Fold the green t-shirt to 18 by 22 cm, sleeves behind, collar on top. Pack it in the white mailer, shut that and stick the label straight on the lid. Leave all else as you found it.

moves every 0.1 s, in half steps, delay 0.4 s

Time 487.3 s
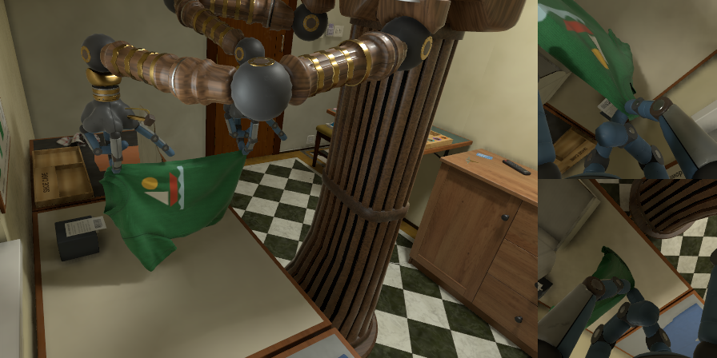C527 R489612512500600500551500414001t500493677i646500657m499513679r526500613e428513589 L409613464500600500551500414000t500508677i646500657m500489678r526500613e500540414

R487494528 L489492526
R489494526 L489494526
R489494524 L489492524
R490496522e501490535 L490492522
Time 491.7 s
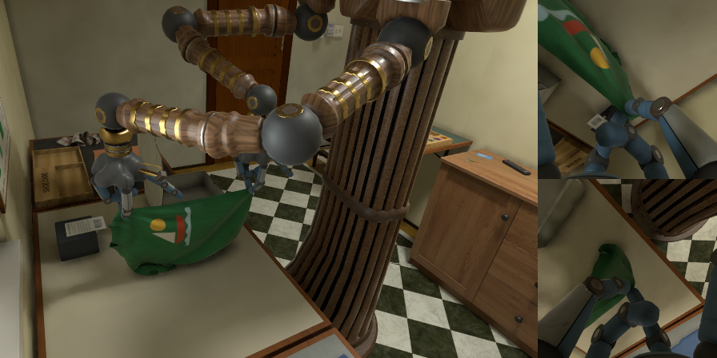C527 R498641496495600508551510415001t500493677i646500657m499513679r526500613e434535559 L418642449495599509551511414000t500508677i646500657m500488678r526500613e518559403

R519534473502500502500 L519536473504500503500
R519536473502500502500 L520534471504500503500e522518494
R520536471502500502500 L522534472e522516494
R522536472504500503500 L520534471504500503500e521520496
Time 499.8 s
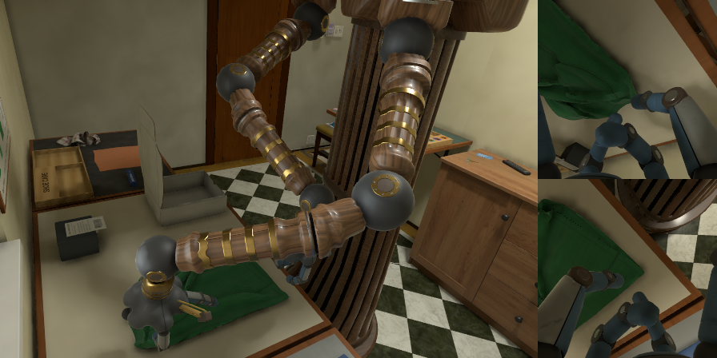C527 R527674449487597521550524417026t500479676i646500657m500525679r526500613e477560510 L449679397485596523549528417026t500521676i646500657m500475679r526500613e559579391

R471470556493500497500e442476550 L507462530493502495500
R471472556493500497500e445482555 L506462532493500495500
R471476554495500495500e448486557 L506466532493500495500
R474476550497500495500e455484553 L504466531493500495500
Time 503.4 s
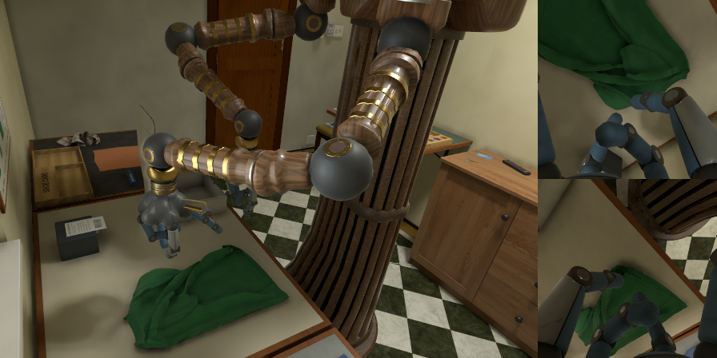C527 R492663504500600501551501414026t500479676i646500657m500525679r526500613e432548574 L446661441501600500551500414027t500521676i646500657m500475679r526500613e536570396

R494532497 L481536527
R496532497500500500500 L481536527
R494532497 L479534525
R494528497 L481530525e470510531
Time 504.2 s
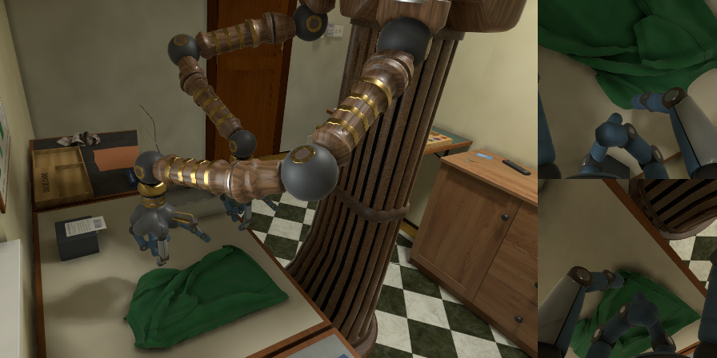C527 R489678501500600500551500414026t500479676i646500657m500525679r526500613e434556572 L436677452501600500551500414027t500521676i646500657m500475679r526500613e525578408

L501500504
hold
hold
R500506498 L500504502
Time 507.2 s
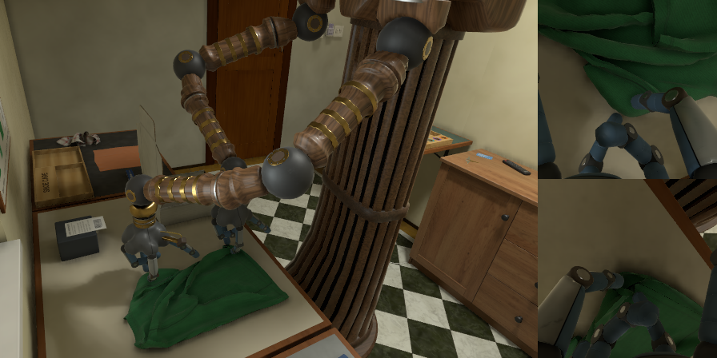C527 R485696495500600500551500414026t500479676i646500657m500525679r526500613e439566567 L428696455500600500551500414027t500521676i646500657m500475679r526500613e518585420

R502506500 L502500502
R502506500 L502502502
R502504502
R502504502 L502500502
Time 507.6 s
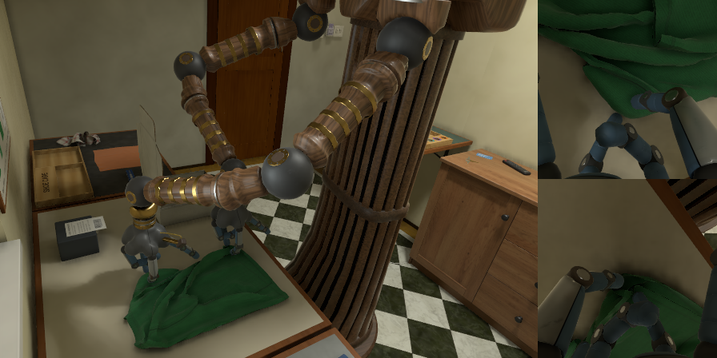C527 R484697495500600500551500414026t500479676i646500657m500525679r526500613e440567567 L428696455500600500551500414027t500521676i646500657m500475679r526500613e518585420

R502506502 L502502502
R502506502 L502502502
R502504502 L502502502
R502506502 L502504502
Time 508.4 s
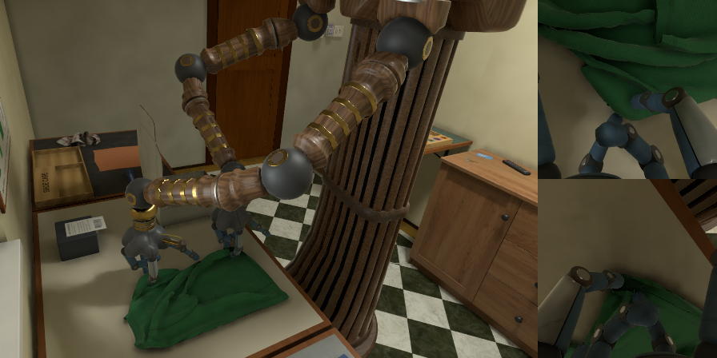C527 R485699494500600500551500414025t500479676i646500657m500524679r526500613e440569567 L428698455500600500551500414027t500521676i646500657m500475679r526500613e518586421

hold
Rt500505503m499494500
hold
Rt500506502m500494500
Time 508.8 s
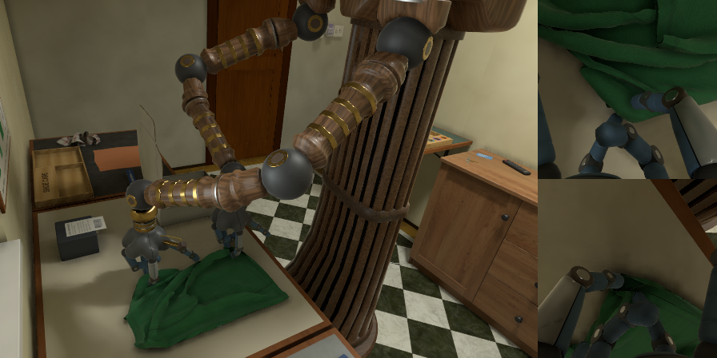C527 R485700494500600499551499414025t500479676i646500657m501523678r526500613e440569567 L428699455500600500551500414026t500521676i646500657m500475679r526500613e518587421

Rt500510498m500494500
Rt500513496m500494500
Rt500511495m500494499
Rt500507497m500493498
Rm500492497
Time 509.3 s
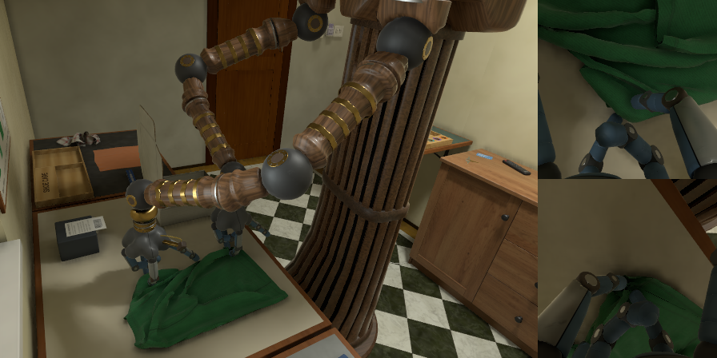C527 R484700495500600500551500414010t500487678i646500657m500517678r526500613e440569567 L428699455500600500551500414026t500521676i646500657m500475679r526500613e518586421

hold
Rt500505497m500491497
Rm500491496
Rm500490496
hold
Lt500493501m500506500
Lt500495503
Lt500495503m500506500
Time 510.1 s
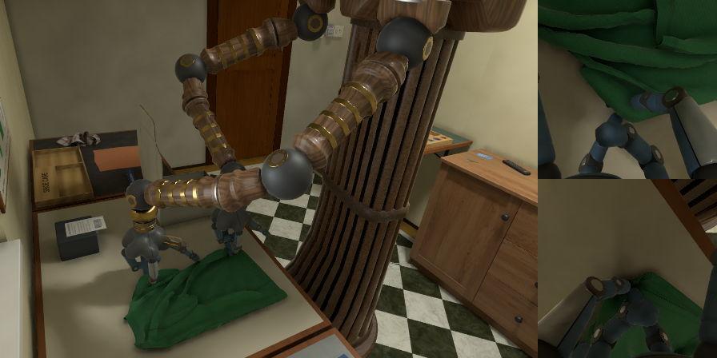C527 R485699494500600499551499414000t500492677i646500657m500512679r526500613e440569567 L428699455500600500551500414026t500521676i646500657m500475679r526500613e518586421

Lt500491499m500506500
Lt500488496m500506500
Lt500488495m500507499
Lt500492496m500509497
Lm500510496
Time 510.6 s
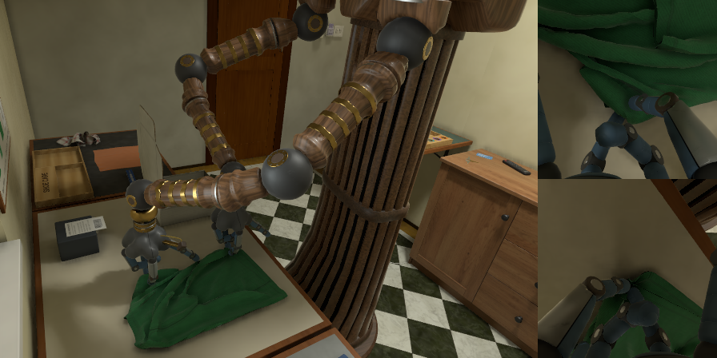C527 R485699494500600499551499414000t500492678i646500657m500512679r526500613e440569567 L428699455500600500551500414014t500514679i646500657m500481679r526500613e518586421

Lm500510495
Lm500511495
hold
Lm500511494
hold
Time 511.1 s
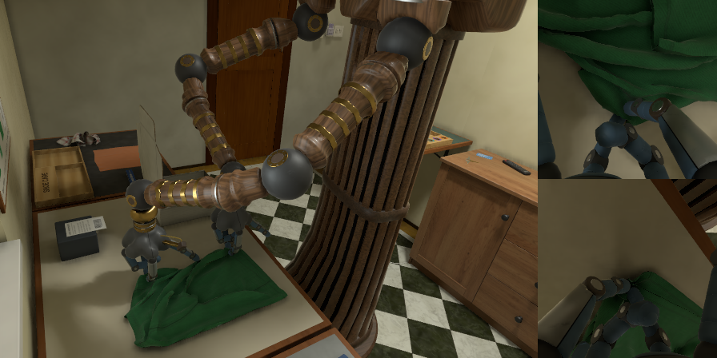C527 R485699494500600499551499414000t500492678i646500657m500512679r526500613e440569567 L428699455500600500551500414001t500507676i646500657m500486680r526500613e518586421

hold
R501502504 L502496502
R501498506 L502492502
R501492506 L500486502
R501484504 L499482504
R503480505 L501480506
R505480507 L499480506498498502500
R505480507 L497482506
R503482507 L499484508500500500500
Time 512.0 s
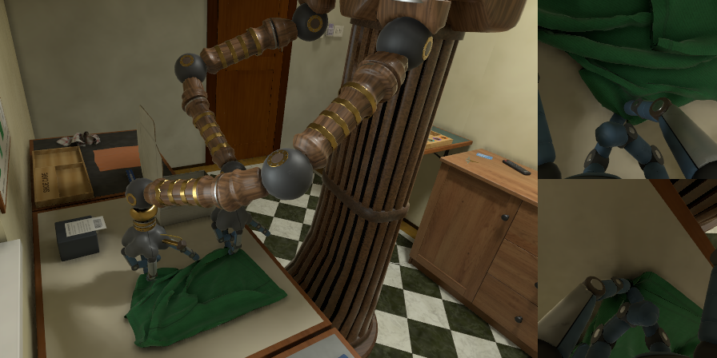C527 R484698495500600500551500414000t500492678i646500657m500511679r526500613e440568568 L428697455500600500551500414001t500507676i646500657m500486680r526500613e518586420

R502486509 L497488507
R504490509 L494490509
R506490511502500500500 L494490511
R508490512 L494488511
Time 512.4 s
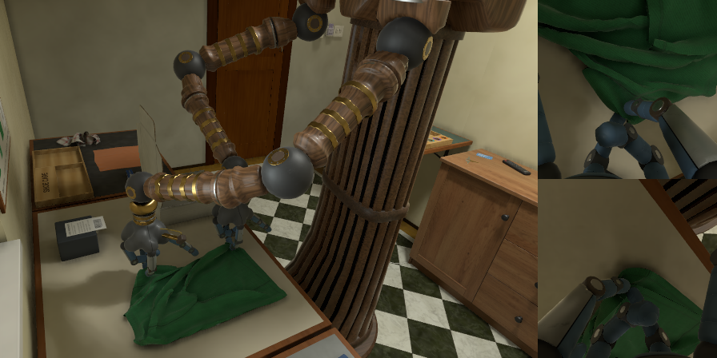C527 R485694496500600500551500414000t500492678i646500657m500511679r526500613e439566569 L427693456499600499552500414001t500507676i646500657m500486680r526500613e518584419

R508492514 L494490511
R509492516 L493490513
R509492516e495492505 L491492515
R511492518e495490505 L491492517
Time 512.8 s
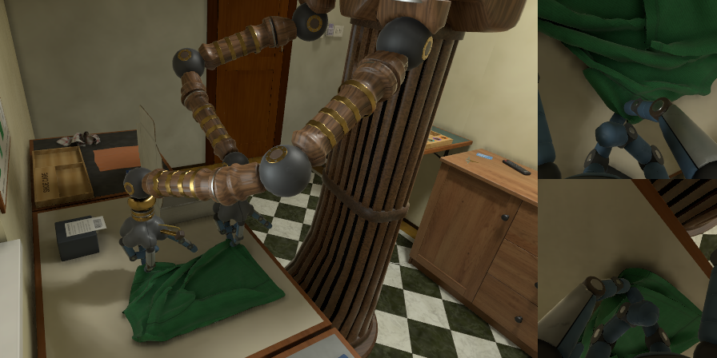C527 R486692498500600501551501414000t500492678i646500657m500511679r526500613e438565570 L426691458500600499551500414001t500507676i646500657m500486680r526500613e516584420

R511494518 L490494519
R510494520 L488494518
R512496523 L488494520
R512496523 L488494520
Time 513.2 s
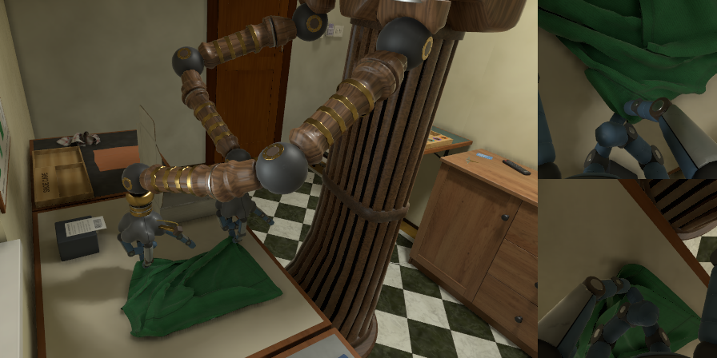C527 R488690501500600501551501414000t500492678i646500657m500511679r526500613e437563572 L424690461500600499551500414001t500507676i646500657m500486680r526500613e514583422

R514496521 L488496518e478492520
R511496516 L491496517
R508498514 L493498513
R506500511 L497498507
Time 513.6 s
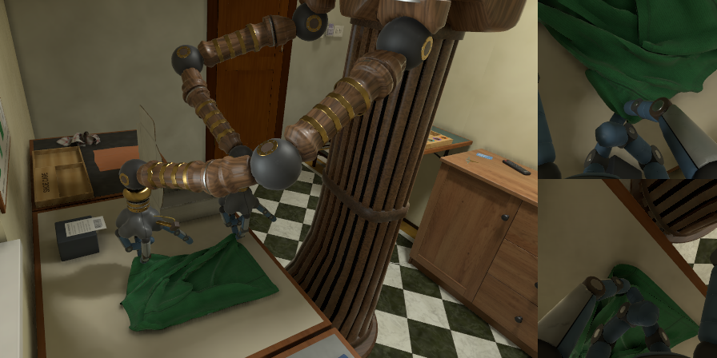C527 R490689505500600501551501414000t500492678i646500657m500511679r526500613e436563574 L421689465500600500551500414001t500507676i646500657m500486680r526500613e511583426

L499498506
hold
hold
L502498500
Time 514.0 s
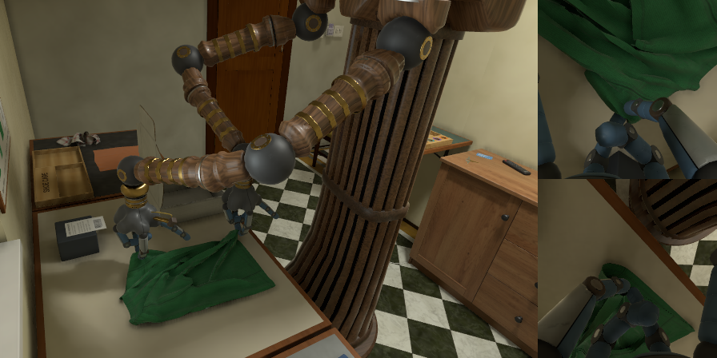C527 R492689509500600501551501414000t500492678i646500657m500511679r526500613e436563576 L419688467500600499552500414001t500507676i646500657m500486680r526500613e509582428

hold
hold
R502500500 L502498500
hold
hold
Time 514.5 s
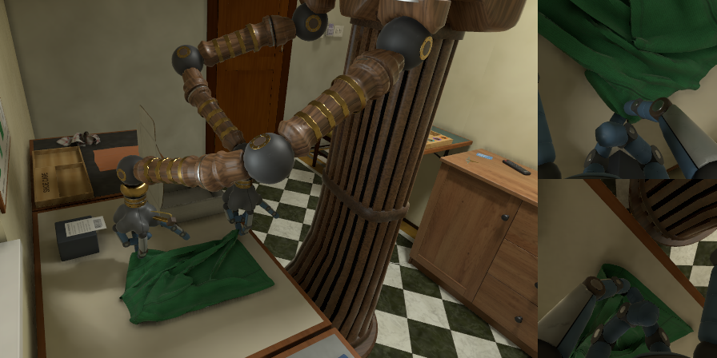C527 R492689509500600501551501414000t500492678i646500657m500511679r526500613e436563576 L418688468500600499551500414001t500507676i646500657m500486680r526500613e508582428

L502500500
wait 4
R504494499 L504494499
R505488497 L504490499
R505482495 L505486497
R507480493 L505482495
R510474490 L505480493
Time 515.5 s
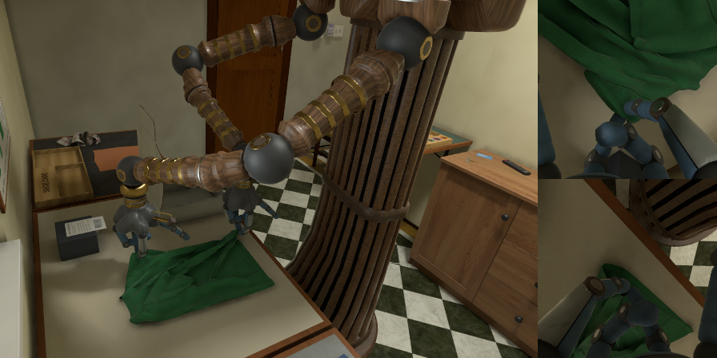C527 R492689509500600501551501414000t500492678i646500657m500511679r526500613e436563576 L418689468500600499551500414001t500507676i646500657m500486680r526500613e509582428

R510470488 L508478491
R511468484e496482487 L508476489
R514468482e497484483 L509476487
R514472480498500500500e499486484 L511478486500500498500
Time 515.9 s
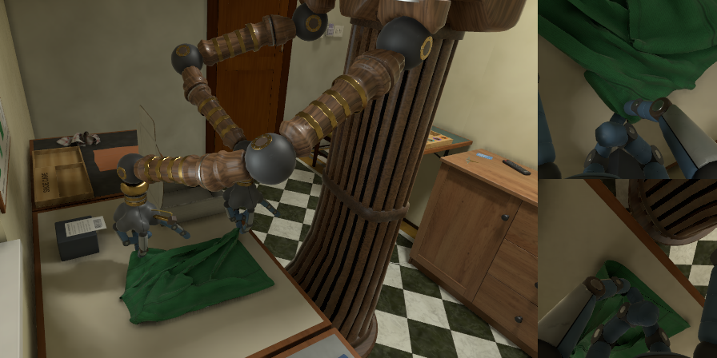C527 R493685507500600501551501414000t500492678i646500657m500511679r526500613e436562575 L419686467499600499551500414001t500507676i646500657m500486680r526500613e510581425

R514476480 L513484486
R514480480 L510488488
R516486479 L511494486
R516492479 L511496484
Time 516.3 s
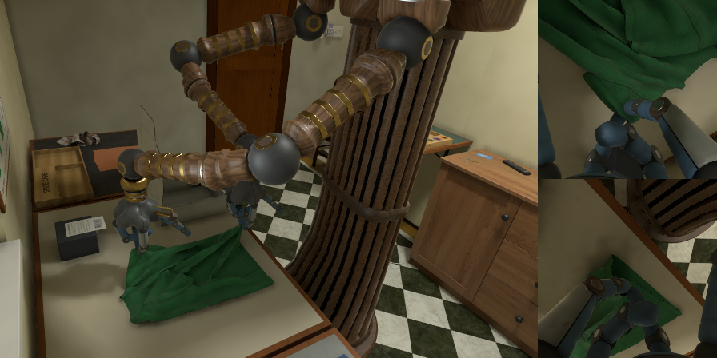C527 R495678503500600500551500414000t500492678i646500657m500511679r526500613e435558571 L421681464499600499551500414001t500507676i646500657m500486680r526500613e512579421

R517496477 L513500484
R517500475 L516502481
R517502473 L516502479e510498488
R518502471 L514500480e510496488
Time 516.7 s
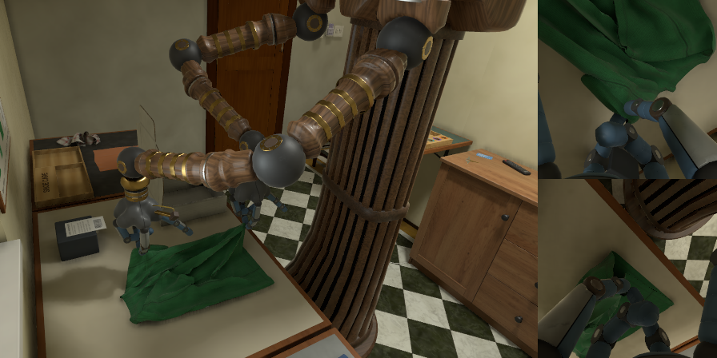C527 R498675498500600500551500414000t500492678i646500657m500511679r526500613e436558567 L423679460500600500551500414001t500507676i646500657m500486680r526500613e514578418

R520502469 L514500480e510500490
R520504469498500502500 L514504478e510502492
R522504470 L514504478
R520504469 L514504480
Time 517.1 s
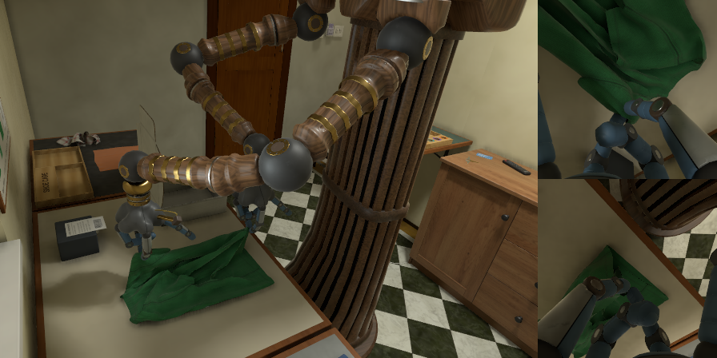C527 R502675492500600500551500414000t500492678i646500657m500511679r526500613e439560561 L426680456500600500551500414001t500507676i646500657m500486680r526500613e518578415

R518506471e516504468 L514504482
R517506475 L514504482
R517506477 L513506484
R517510477 L511508486
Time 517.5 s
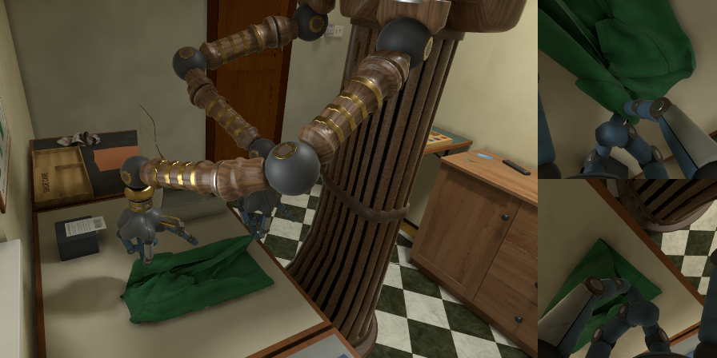C527 R506676485500600500551500414000t500492678i646500657m500511679r526500613e443563554 L429681451500600500551500414001t500507676i646500657m500486680r526500613e521579412

R514512478 L511510486
R514516478 L513512486
R514520480 L513514486
R514524480 L511516486
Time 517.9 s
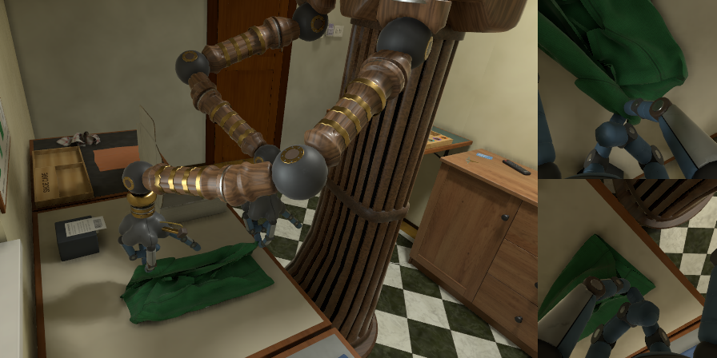C527 R509678478500600500551500414000t500492678i646500657m500511679r526500613e446564548 L431682446500600500551500414001t500507676i646500657m500486680r526500613e524580410

R512526482 L509516485
R511524484e518512481 L509516487
R510522488 L508514489
R508520489 L507512493
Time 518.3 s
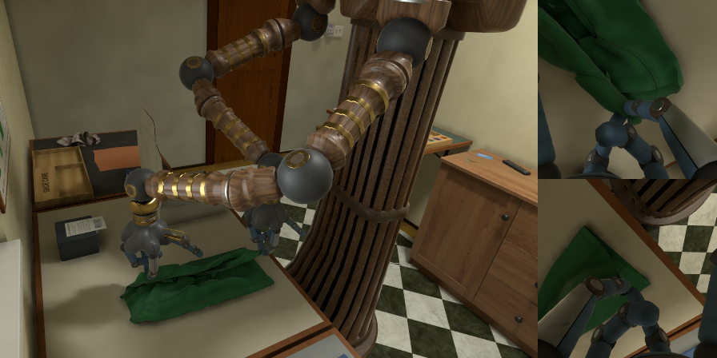C527 R512682473500600500551500414000t500492678i646500657m500511679r526500613e451568543 L434686443500600500551500414001t500507676i646500657m500486680r526500613e527581409

R507518493 L507510495
R505512495 L505508497
R503508496 L502504498
hold
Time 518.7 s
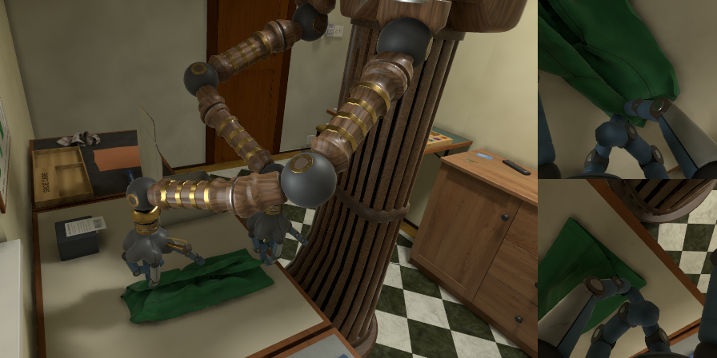C527 R515688469500600500551500414000t500492678i646500657m500511679r526500613e455571540 L435690440500600500551500414001t500507676i646500657m500486680r526500613e528583409

R502500502
L502498502
hold
hold
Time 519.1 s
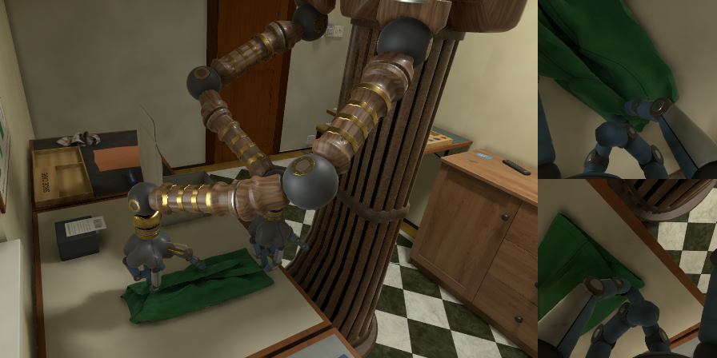C527 R515691468500600499551500414000t500492678i646500657m500511679r526500613e456573539 L436691439500600500551500414001t500507676i646500657m500486680r526500613e529584409

hold
hold
L501498504
hold
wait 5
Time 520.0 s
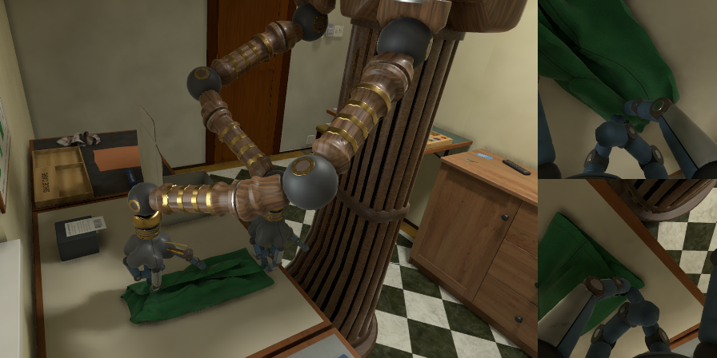C527 R515691468500600499551500414000t500492678i646500657m500511679r526500613e456573539 L436692439500600500551500414001t500507676i646500657m500486680r526500613e529584409

R502500502 L499496504
R502502502 L497494507500502500500
R502502500502500500500 L495494513e486494508
R502504500 L493494515e484494509
R504504501 L493496515e486498510
R504504503 L493498515e490502512
R502504502 L493498515e487502514
R502504500 L495498515e488500512
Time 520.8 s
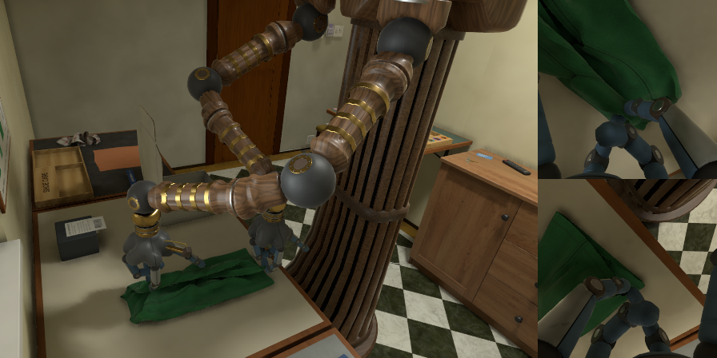C527 R515692467500600500551501414000t500492678i646500657m500511679r526500613e457573538 L434691441500600500551500414001t500507676i646500657m500486680r526500613e527583410

R502504500 L495502515e488502512
R502504500 L493504513
R502504500 L493506513
R502504500 L495508513
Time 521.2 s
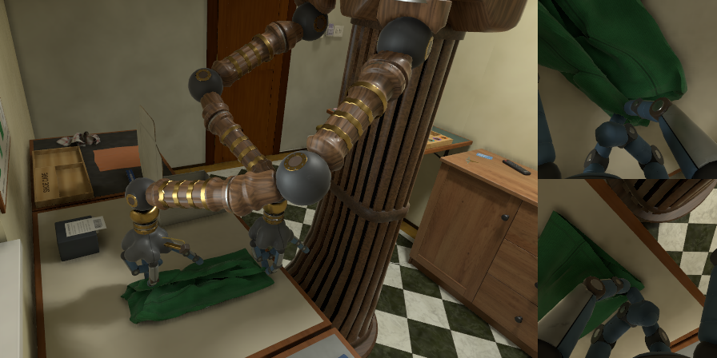C527 R516693467500600500551501414000t500492678i646500657m500511679r526500613e458574538 L433691444500600500551500414001t500507676i646500657m500486680r526500613e525583412

R502504500 L498508512
L499504508
L499500504
hold
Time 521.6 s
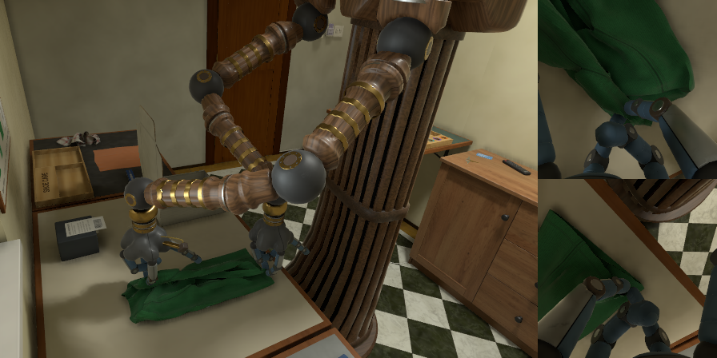C527 R516694467500600500551501414000t500492678i646500657m500511679r526500613e458575538 L431693446500600500551500414001t500507676i646500657m500486680r526500613e523584414

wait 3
R502498502500502498500
hold
R500500502500500500500
hold
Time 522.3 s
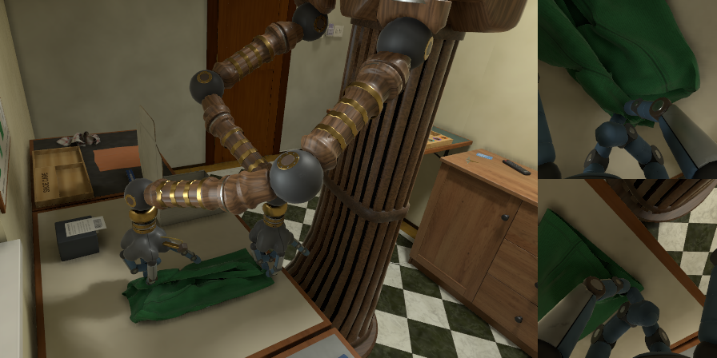C527 R516695467500600500551500414000t500492678i646500657m500511679r526500613e458575537 L431694447500600500551500414001t500507676i646500657m500486680r526500613e522584415

hold
R502498502t500489503m500506501
hold
hold
Rt500490501m500506500
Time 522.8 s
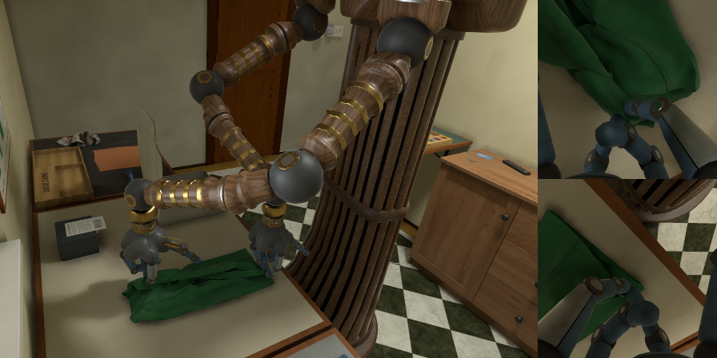C527 R516695467500600501551500414000t500492678i646500657m500511679r526500613e458575538 L431694447500600500551500414001t500507676i646500657m500486680r526500613e522584415

Rt500494500m500506500
Rt500496499m500506500
Rt500502498m500504500
Rt500504497
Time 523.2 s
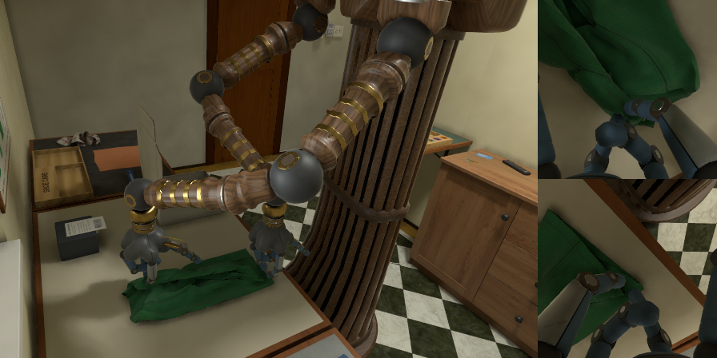C527 R516695467500600501551500414017t500480681i646500657m500517679r526500613e458575538 L431694447500600500551500414001t500507676i646500657m500486680r526500613e522584415

Rt500504497
Rt500503498
hold
hold
